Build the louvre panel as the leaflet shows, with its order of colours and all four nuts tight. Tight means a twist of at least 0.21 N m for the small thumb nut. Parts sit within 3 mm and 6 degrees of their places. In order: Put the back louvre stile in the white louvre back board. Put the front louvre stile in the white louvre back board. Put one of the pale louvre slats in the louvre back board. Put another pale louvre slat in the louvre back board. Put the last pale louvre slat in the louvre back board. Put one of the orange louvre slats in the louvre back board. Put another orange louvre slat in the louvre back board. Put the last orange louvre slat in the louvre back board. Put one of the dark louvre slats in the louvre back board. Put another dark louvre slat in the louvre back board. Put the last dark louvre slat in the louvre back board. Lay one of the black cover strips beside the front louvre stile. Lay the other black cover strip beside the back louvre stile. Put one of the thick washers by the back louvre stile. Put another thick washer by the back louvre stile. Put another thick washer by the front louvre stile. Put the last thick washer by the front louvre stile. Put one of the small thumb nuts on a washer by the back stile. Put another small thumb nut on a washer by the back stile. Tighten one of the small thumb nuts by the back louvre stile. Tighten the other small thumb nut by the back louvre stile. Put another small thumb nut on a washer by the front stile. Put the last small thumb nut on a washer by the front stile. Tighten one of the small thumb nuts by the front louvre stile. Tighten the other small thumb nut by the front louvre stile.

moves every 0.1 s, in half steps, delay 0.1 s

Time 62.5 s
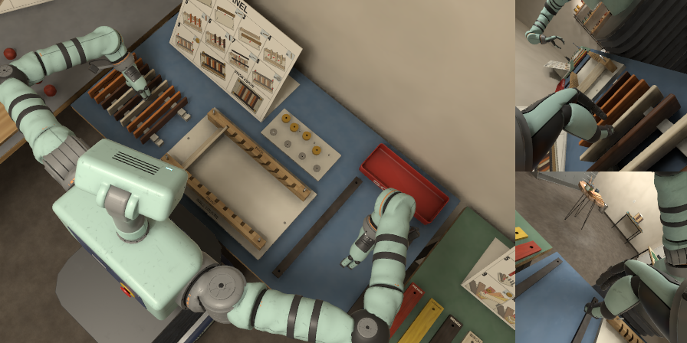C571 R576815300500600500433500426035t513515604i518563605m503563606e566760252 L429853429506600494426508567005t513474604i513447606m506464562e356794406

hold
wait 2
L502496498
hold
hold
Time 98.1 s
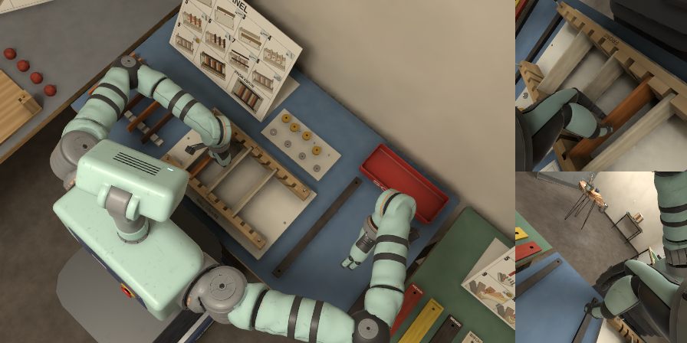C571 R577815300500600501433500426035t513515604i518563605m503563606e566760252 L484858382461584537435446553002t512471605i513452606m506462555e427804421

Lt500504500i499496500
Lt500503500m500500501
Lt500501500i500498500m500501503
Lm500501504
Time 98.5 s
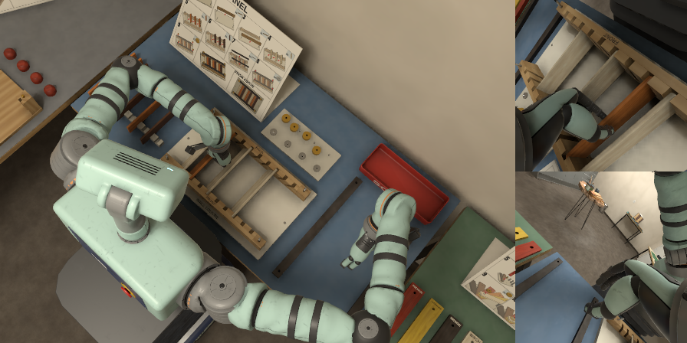C571 R577815300500600500433500426035t513515604i518563605m503563606e566760252 L484858382461584537435446553006t512474605i513449606m506462556e427804421

Lm500499503
Lm500499503
Lm500500502
Lm500500502
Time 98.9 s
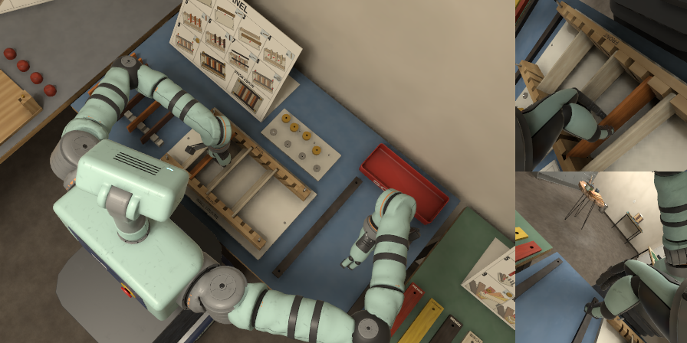C571 R577815300500600500433500426035t513515604i518563605m503563606e566760252 L484858382461584537435446553006t512474605i513448606m506462560e427804421

hold
L498496500m500500501
L503486495
L506474491498500498500
L505464493487500488500m500501501
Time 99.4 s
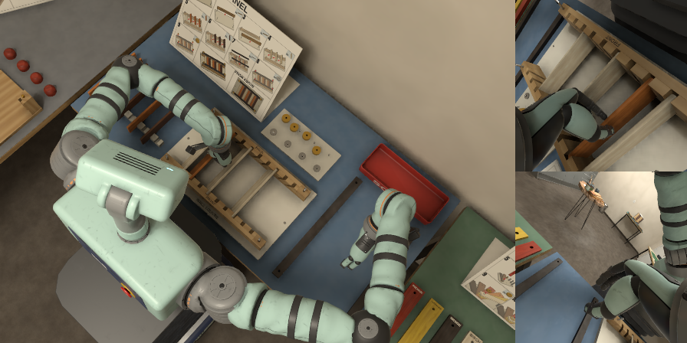C571 R577815300500600500433500426035t513515604i518563605m503563606e566760252 L485856382461585536434447554006t512474605i513448606m506463561e428803421

L502460498476500474500
L494456501464500462500
L487454507458500455500
L479462517463500461500e391532494
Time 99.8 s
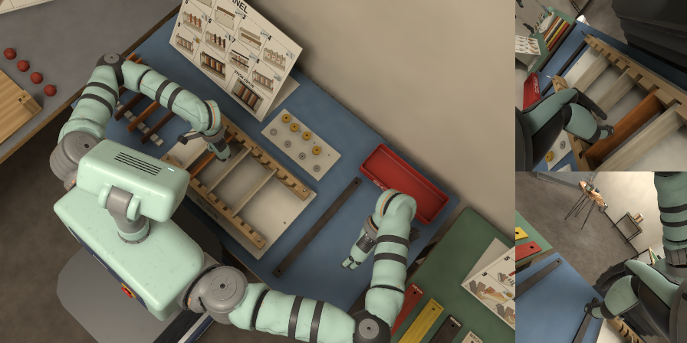C571 R577815300500600501433500426035t513515604i518563605m503563606e566760252 L486848381481597517426475562006t512474605i513448606m506463562e417804423

L467472527472500471500e398522488
L448484543484500483500
L430494559
L423498565498502498500
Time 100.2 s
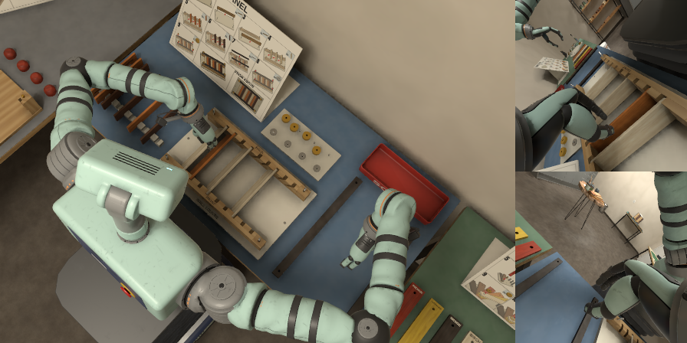C571 R577815300500600501433500426035t513515604i518563605m503563606e566760252 L477843388500600501423500564006t512474605i513448606m506463562e393807421

L419500565
L420500567500502502500
L422500567
L421498565500502502500
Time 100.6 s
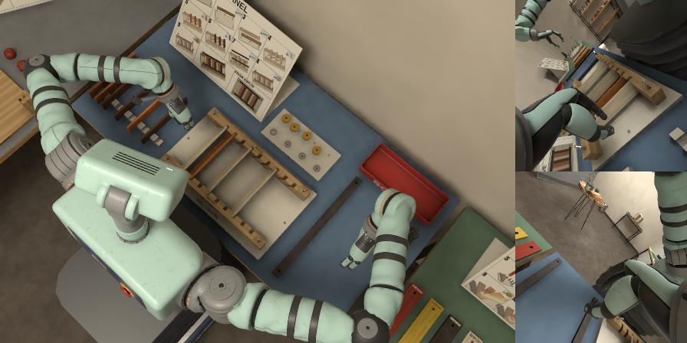C571 R576815300500600501433500426035t513515604i518563605m503563606e566760252 L462843401501600500424501565006t512474605i513448606m506463562e373798417

L419498565e448462474
L421500565500502500500
L423506563
L435524554496502499500
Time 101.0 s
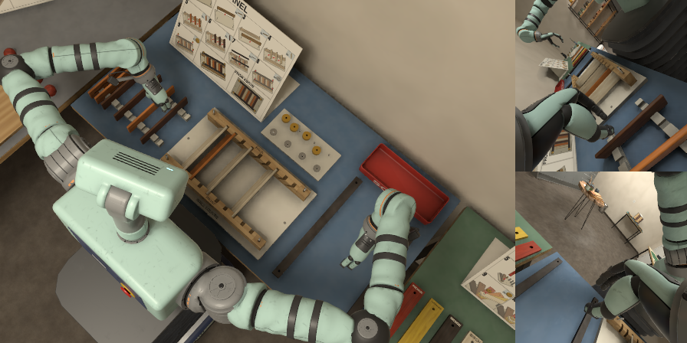C571 R576815300500600500433500426035t513515604i518563605m503563606e566761252 L443843417501600500425501566006t512474605i513448606m506463562e361789411

L451542539493502495500
L470544522494502493500
L487536507495500495500
L496520501
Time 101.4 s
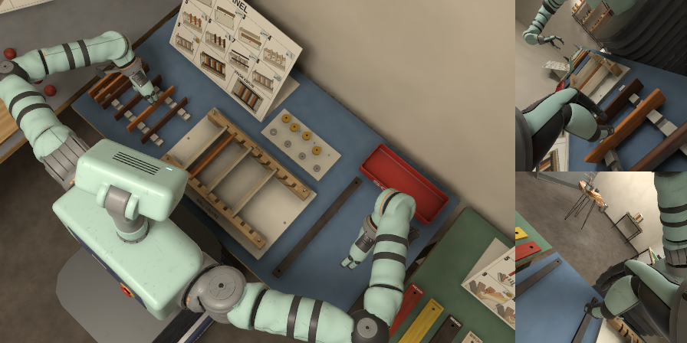C571 R576815300500600500433500426035t513515604i518563605m503563606e566761252 L435852424506600495426508567006t512474605i513448606m506463562e357791408

L498504498500500500500
hold
hold
hold
L500498498
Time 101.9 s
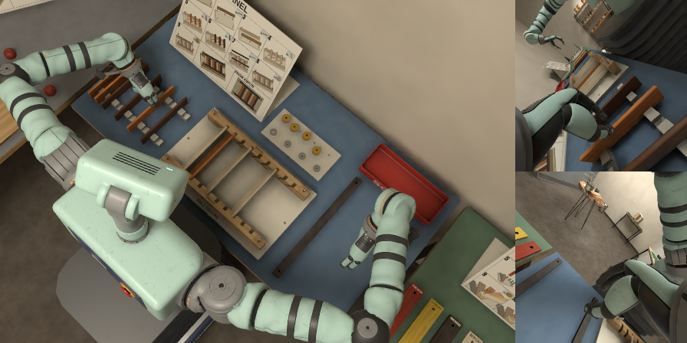C571 R576815300500600500433500426035t513515604i518563605m503563606e566760252 L434853424506600494426508567006t512474605i513448606m506463562e357793407

L500502498
L500512498
L499520496
L501522496
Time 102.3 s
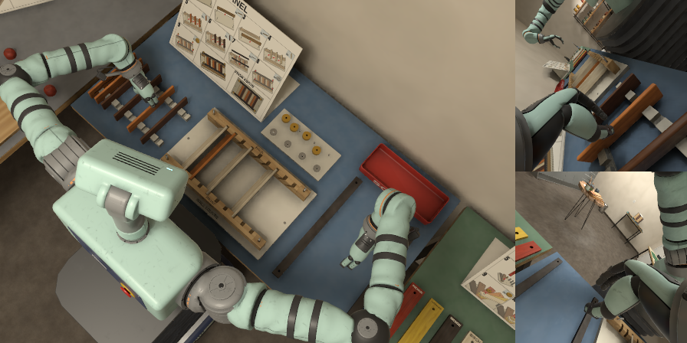C571 R576815300500600500433500426035t513515604i518563605m503563606e566760252 L435856424506600494426508567006t512474605i513448606m506463562e357795407

L500520498
L500518498
L500512498
L500504498
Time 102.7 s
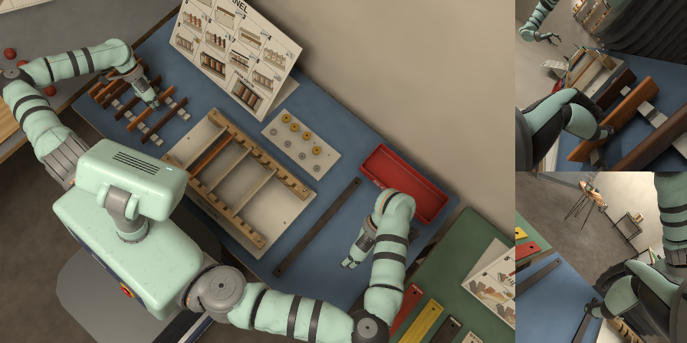C571 R576815300500600500433500426035t513515604i518563605m503563606e566760252 L435861424506600494426508567006t512474605i513448606m506463562e358799407

hold
hold
Lt500496500i500504500
Lt500494500i500506500
Lt500494500
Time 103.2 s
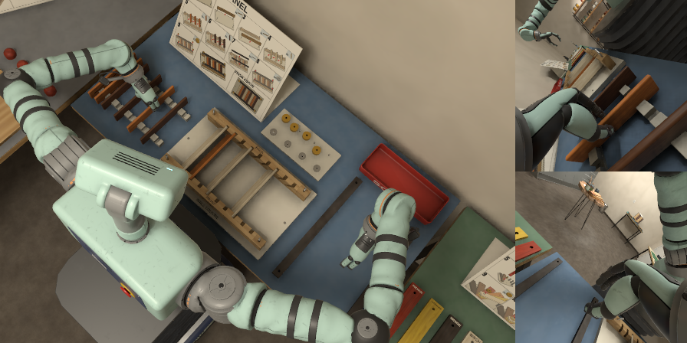C571 R576815300500600500433500426035t513515604i518563605m503563606e566760252 L435861424506600494426508567003t512472605i513449606m506463562e358799407

Lt500494500i501507500
Lt501497499i501504499
Lt501493497i501508497m500500498
Lm500500497
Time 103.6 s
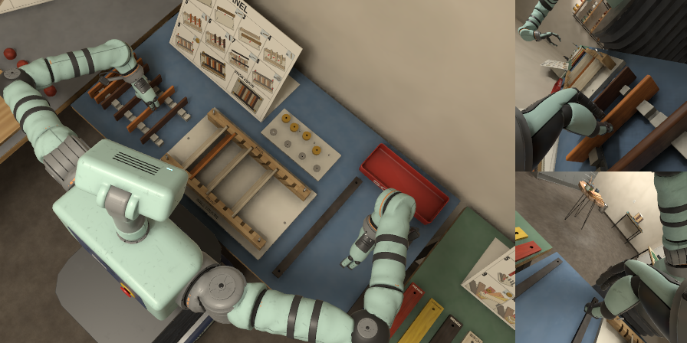C571 R576815300500600500433500426035t513515604i518563605m503563606e566760252 L435861424506600494426508567000t513470605i514453606m506464562e358799407

Lt500491497i501509497
Lm500500497
Lm500500497
hold
hold
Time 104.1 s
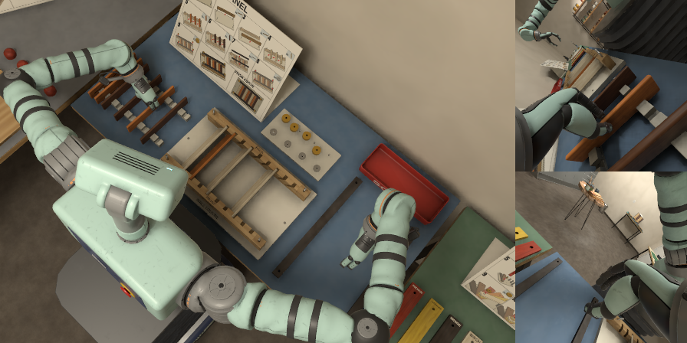C571 R576815300500600500433500426035t513515604i518563605m503563606e566760252 L435861424506600494426508567000t512469605i513453606m506463557e358799407

Lt501491498m500500498
hold
L500496498
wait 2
L500482498
L500460498
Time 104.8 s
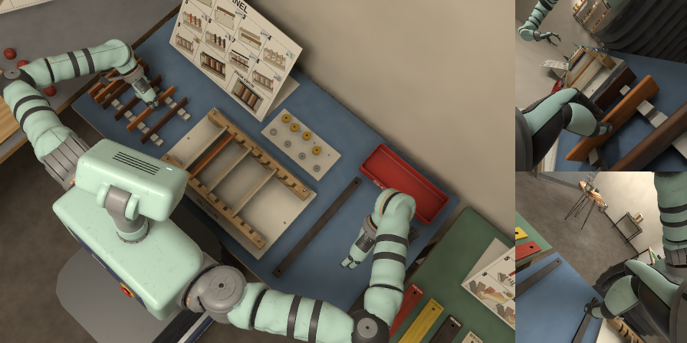C571 R576815300500600500433500426035t513515604i518563605m503563606e566760252 L435861424506600494426508567000t512469605i513453606m506463555e358799407

L498432498
L499412496
L503402493
L512406487502500502500
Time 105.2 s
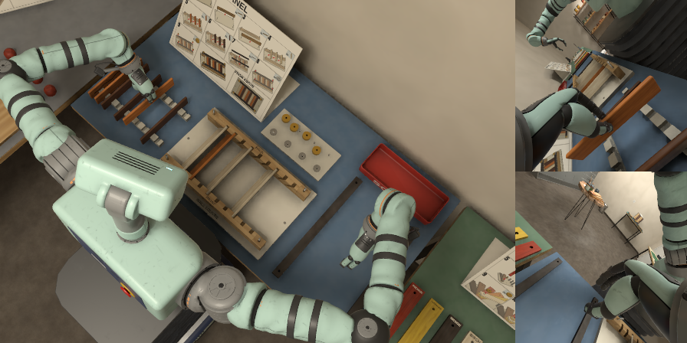C571 R576815300500600500433500426035t513515604i518563605m503563606e566760252 L435848424506600495426508567000t512469605i513453606m506463555e357789407

L532432469506500507500
L555460448508500511500
L569480437511500512500
L576492431511500512500
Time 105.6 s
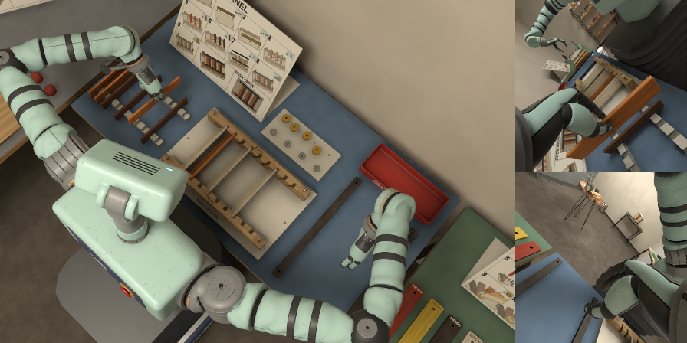C571 R576815300500600500433500426035t513515604i518563605m503563606e566761252 L444833416500600500426499567000t512469605i513453606m506463555e359781410

L579496429513500512500
L581496428513500512500
L581496426513500512500
L579498427513500512500
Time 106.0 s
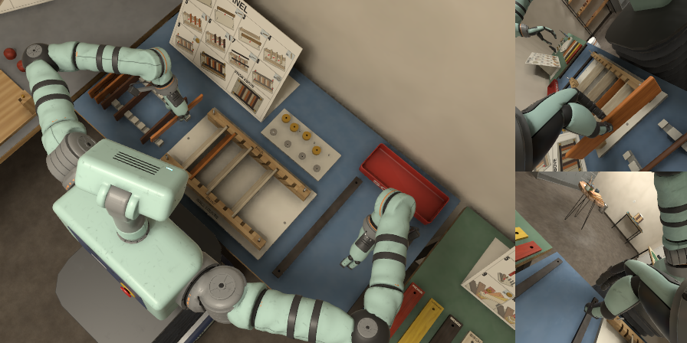C571 R576815300500600500433500426035t513515604i518563605m503563606e566760252 L461832401489599510427485566000t512469605i513453606m506463555e376789420

L579498427513500512500
L579496427513500514500
L579496429513500514500
L579498429513500512500
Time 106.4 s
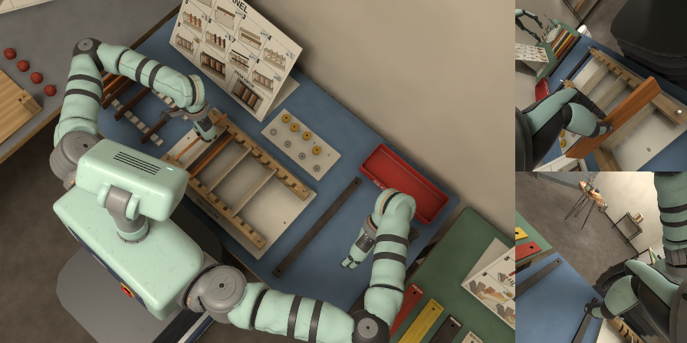C571 R576815300500600500433500426035t513515604i518563605m503563606e566760252 L477832388479596518429472564000t512469605i513453606m506463555e405792426

L579498427513500512500e640490474
L577498427513500512500e635488460
L575498428513502512500
L572502432510502510500
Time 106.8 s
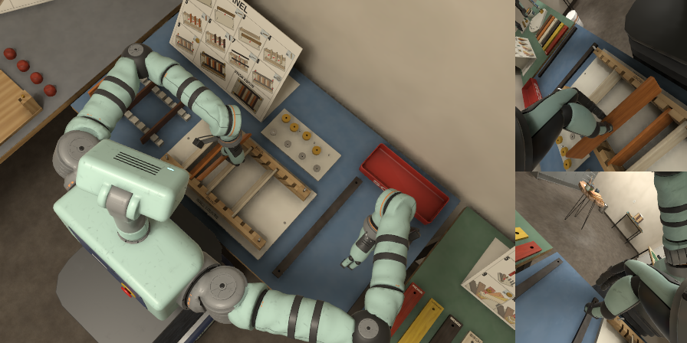C571 R577815300500600500433500426035t513515604i518563605m503563606e566760252 L497832371468590529433457560000t512469605i513453606m506463555e437789421

L555516448507500507500
L534532467505500505500
L515542485
L501546496
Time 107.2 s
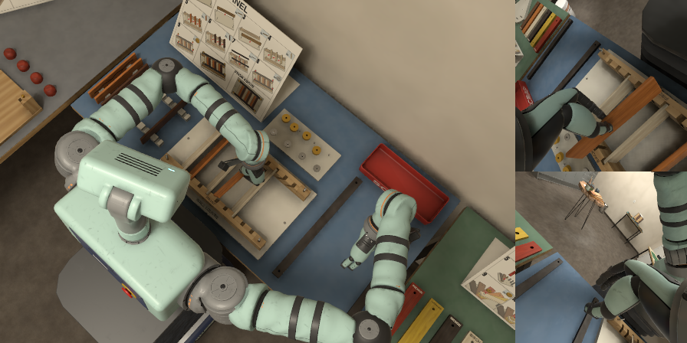C571 R577815300500600501433500426035t513515604i518563605m503563606e566760252 L508837361462586534437449558000t512469605i513453606m506463555e456787410

L496542501500500498500
L498532500e497534495
L500516498
hold
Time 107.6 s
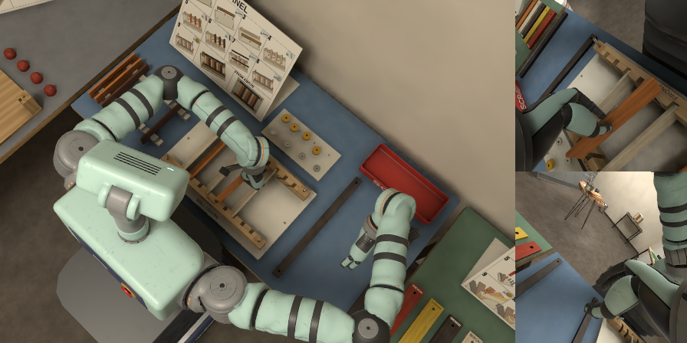C571 R577815300500600500433500426035t513515604i518563605m503563606e566760252 L508846361462586534436449558000t512469605i513453606m506463555e456794409

hold
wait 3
L496498501
hold
L496496501
